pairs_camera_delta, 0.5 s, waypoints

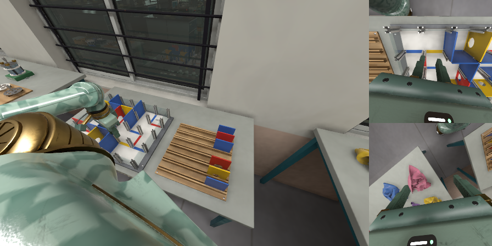R 529 159 33, 0 68 74, -76 -48 44, 110. L -315 46 565, 0 67 74, -84 -41 36, 28. Base. Head 41 48. Camera 592, 0 -67 -74

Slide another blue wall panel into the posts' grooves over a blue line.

R: position x=+0 y=+0 z=+0 | L: position x=+206 y=+4 z=-3 rotation rx=-0.5 ry=+20.3 rz=+22.1 | base forward=+0 left=+0 turn_left=+0.0
